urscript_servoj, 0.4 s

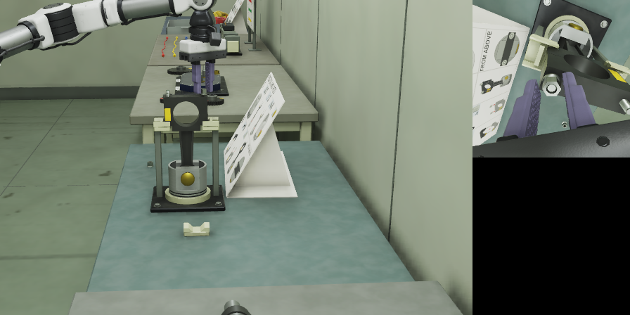R joints -58 102 85 67 81 100 47, 810 251 303, 0 0 -100, -84 -54 0, 25. Torso joints 666. Base. Camera 778 -1414 641, 7 95 -30, 100 -7 0
servoj([-1.0123, 1.7726, 1.4761, 1.1714, 1.4200, 1.7396, 0.8169])
rq_move(197)
set_torso([0.666])
set_base([0.000, 0.000, 0.0000])

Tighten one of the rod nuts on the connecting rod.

servoj([-1.0189, 1.8009, 1.5164, 1.1796, 1.3792, 1.7069, -0.1505])
set_base([0.000, 0.000, 0.0001])
